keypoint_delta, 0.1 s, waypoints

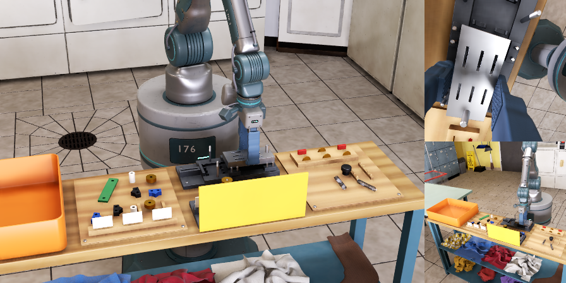R 91 871 1532, -3 100 8, -25 -8 97, 58. Base. Camera 1725, 0 48 87, 100 0 0

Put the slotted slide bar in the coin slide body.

R500501501496500510502501491 B500501500
